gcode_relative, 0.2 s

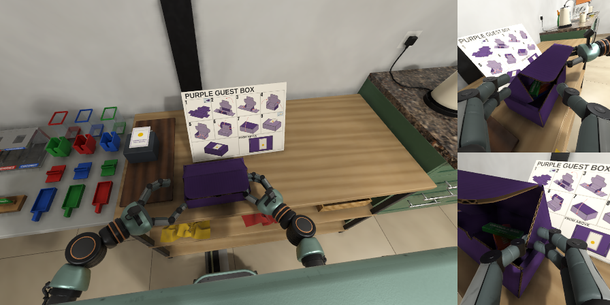R 446 -116 901, 85 51 -14, 53 -83 20, 2, tips 0 -10 145, 12 13 148, -12 7 147. L 384 129 976, 59 -78 -21, -80 -54 -25, 71, tips 0 45 146, 12 -44 147, -12 -44 147. Base. Head -7 54. Camera 123 -7 1532, 58 -7 -81, -12 -99 0

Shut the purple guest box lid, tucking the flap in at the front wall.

T1 G91 G1 X0.0 Y0.0 Z0.0 A0.0 B0.0 C0.0 S0.0
T2 G91 G1 X4.7 Y-34.2 Z18.1 A5.4 B2.9 C-9.3 S71.7
